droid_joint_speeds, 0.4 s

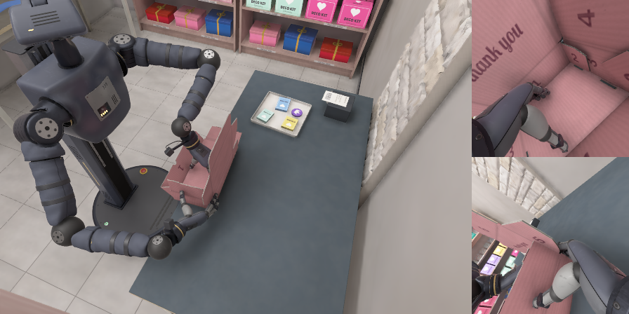R joints 27 36 -24 81 116 -65 19, 538 -139 99, -38 92 -9, 91 36 -21, 96, tips 16 -11 123, 23 108 123, 4 109 125, -13 110 120, -28 104 102. L joints 84 23 -106 111 43 -71 93, 487 -1 21, -6 -4 -100, -99 15 5, 96, tips 15 13 123, 21 -106 124, 3 -106 125, -13 -107 122, -28 -104 102. Torso joints 640. Base. Camera 833 -561 987, -21 57 -80, 93 36 1

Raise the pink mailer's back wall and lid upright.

[0.00, 0.00, 0.00, 0.00, 0.00, 0.00, 0.00, 0.00, 0.000, 0.010, 0.002, -0.004, -0.003, 0.002, 0.002, -0.008, 0.001, -0.001, -0.007, 0.002, 0.000, 0.000, 0.000, 0.00, -0.01, 0.00, 0.00, 0.00, 0.00, 0.00, 0.00, 0.000, 0.000, 0.000, 0.000, 0.000, 0.000, 0.000, 0.000, 0.000, 0.000, 0.000, 0.000, 0.000, 0.000, 0.000, 0.000, 0.000, 0.000, 0.000]
